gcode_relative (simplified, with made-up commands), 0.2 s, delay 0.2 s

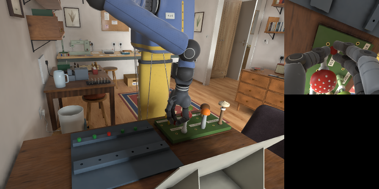R 674 -269 858, -13 3 -99, -95 -30 11, 4, tips 0 -14 176, 15 12 178, -15 13 178. Base. Camera 1311 -720 1293, -86 35 -36, 37 93 3

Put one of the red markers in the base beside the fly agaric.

G91 G1 X0.3 Y2.2 Z-11.0 A0.0 B0.0 C0.0 S0.0
M100 (base) 0.0 0.1 0.1
